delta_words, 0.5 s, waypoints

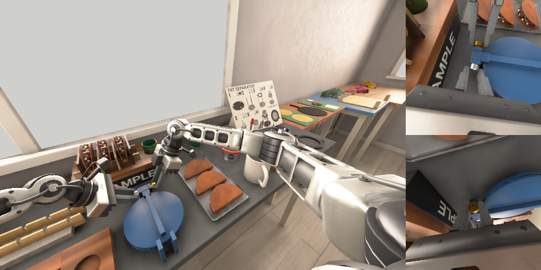R -159 401 364, -40 88 -26, 57 1 -82, 24. L -230 409 317, 52 70 48, 55 14 -82, 20. Base. Head -32 30. Camera 447, 0 50 87, 100 0 0

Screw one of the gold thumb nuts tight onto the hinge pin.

R right 3 down 4 tipaway 9 tipleft 6 close 10 L left 3 up 1 away 2 tipnear 9 tipright 6 open 6 B500500500 E500500
